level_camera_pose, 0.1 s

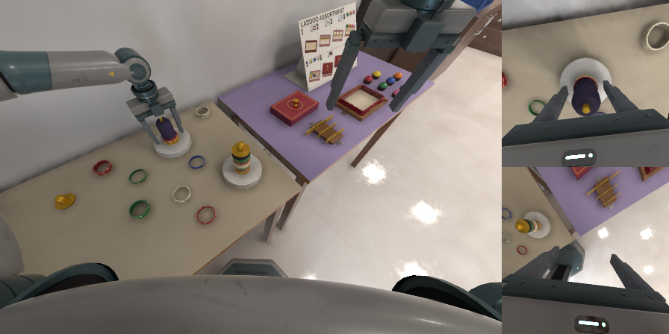R 243 251 335, 0 100 0, 100 0 -3, 128. L -314 512 496, 0 100 0, 78 0 62, 88. Base. Camera 570, 0 83 56, 100 0 0
R561563334500600500600500497128 L422628374500600500578500562088 B500500500

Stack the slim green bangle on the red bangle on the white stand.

L422626374
